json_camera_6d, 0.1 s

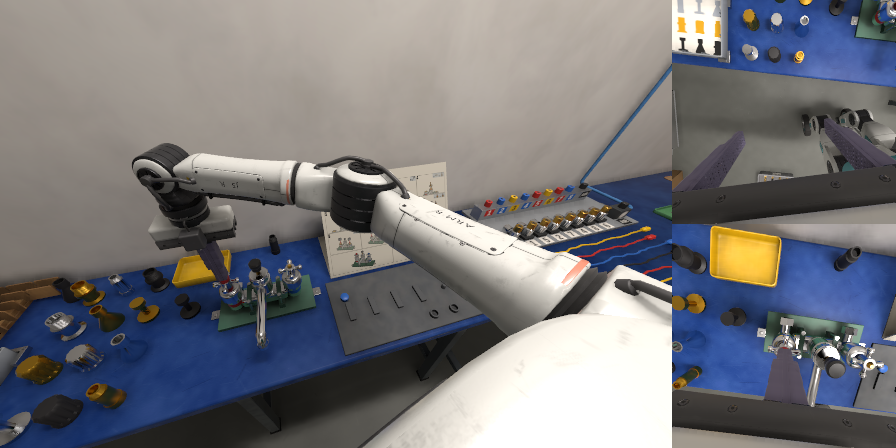R -260 113 509, 0 76 64, 96 -17 21, 0. L -436 230 131, 0 76 64, 87 -32 38, 128. Base. Head -30 40. Camera 572, 0 -77 -64
{"right": {"position": [-0.260, 0.113, 0.509], "rotation": [-0.268, -0.621, 0.736, 0.964, -0.171, 0.206], "gripper": 0.000}, "left": {"position": [-0.436, 0.230, 0.131], "rotation": [-0.499, -0.558, 0.663, 0.866, -0.322, 0.382], "gripper": 0.128}, "base": [0.000, 0.000, 0.000], "head": [-0.521, 0.699]}

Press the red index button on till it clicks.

{"right": {"position": [-0.260, 0.122, 0.516], "rotation": [-0.268, -0.619, 0.738, 0.963, -0.173, 0.205], "gripper": 0.000}, "left": {"position": [-0.437, 0.229, 0.132], "rotation": [-0.500, -0.557, 0.664, 0.866, -0.322, 0.382], "gripper": 0.128}, "base": [0.000, 0.000, 0.000], "head": [-0.519, 0.699]}
